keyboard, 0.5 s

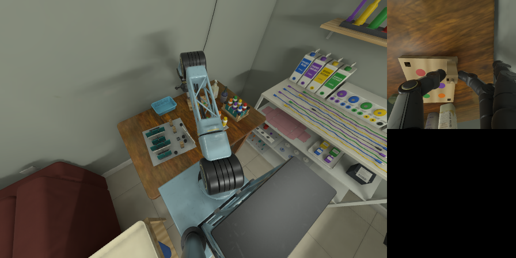R -52 874 1003, 13 99 9, -24 -6 97, 25, tips 0 -25 175, 30 99 175, 0 23 178, -30 99 175. Camera 948, 0 82 57, 100 0 0

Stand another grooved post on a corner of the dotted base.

> a2 r38 s4 z3 thumb 0 -2 1 index 0 15 -10 middle 0 2 0 ring 0 15 -10
